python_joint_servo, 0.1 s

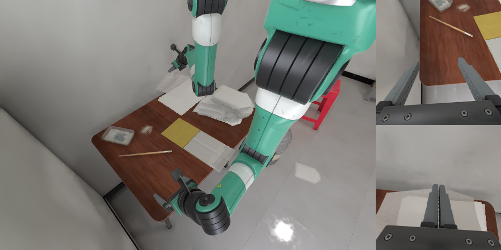R joints 94 -9 116 -154 69 -36, 75 -567 873, 37 -61 -70, -86 -52 0, 2. L joints 34 -15 123 -132 106 -80, 240 151 886, 35 -63 -69, -88 -48 0, 80. Torso joints 318. Base. Camera 225 391 1456, -17 -64 -75, -96 28 -2
right.servo_j([1.638, -0.160, 2.019, -2.688, 1.203, -0.632])
right.gripper.move(0.002)
left.servo_j([0.594, -0.260, 2.152, -2.297, 1.858, -1.399])
left.gripper.move(0.080)
torso.move(0.318)
base.move(0.000, 0.000, 0.000)

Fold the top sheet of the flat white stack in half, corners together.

right.servo_j([1.528, -0.198, 2.060, -2.649, 1.263, -0.709])
left.servo_j([0.593, -0.261, 2.152, -2.297, 1.857, -1.399])
